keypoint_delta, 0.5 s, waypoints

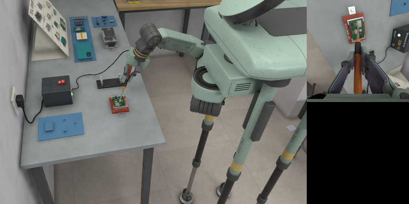R -67 794 1023, -37 92 10, -93 -36 -6, 15. Base. Camera 921, 4 67 74, 100 -6 0

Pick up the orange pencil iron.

R500511498487495503514505505
